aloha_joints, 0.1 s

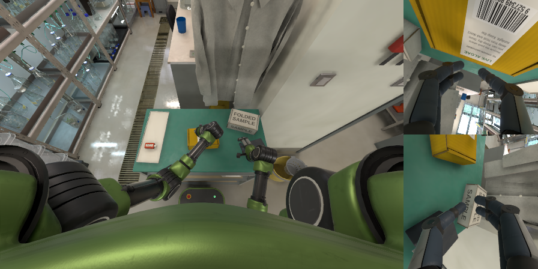R joints 16 -26 127 8 -88 -31, 423 -240 177, 79 22 -57, 55 15 82, 16, tips 0 -17 146, 12 15 146, -12 16 147. L joints -39 11 83 -42 -99 -27, 553 -9 119, 60 -5 -80, -20 96 -21, 26, tips 0 22 146, 12 -20 146, -12 -21 146. Torso joints 806. Base. Head 0 63. Camera 96 -1 931, 45 0 -89, 0 -100 0
[-0.685, 0.194, 1.445, -0.729, -1.733, -0.479, 0.20, 0.000, 0.022, 0.146, 0.012, -0.020, 0.146, -0.012, -0.021, 0.146, 0.273, -0.459, 2.221, 0.137, -1.530, -0.535, 0.12, 0.000, -0.017, 0.146, 0.012, 0.015, 0.146, -0.012, 0.016, 0.147, 0.806, 0.000, 0.000, 0.000, 0.001, 1.101]

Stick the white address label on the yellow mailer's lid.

[-0.740, 0.200, 1.356, -0.842, -1.738, -0.298, 0.21, 0.000, 0.023, 0.146, 0.012, -0.020, 0.146, -0.012, -0.021, 0.146, 0.284, -0.455, 2.222, 0.133, -1.539, -0.543, 0.12, 0.000, -0.016, 0.145, 0.012, 0.015, 0.146, -0.012, 0.016, 0.147, 0.806, 0.000, 0.000, 0.000, 0.002, 1.101]
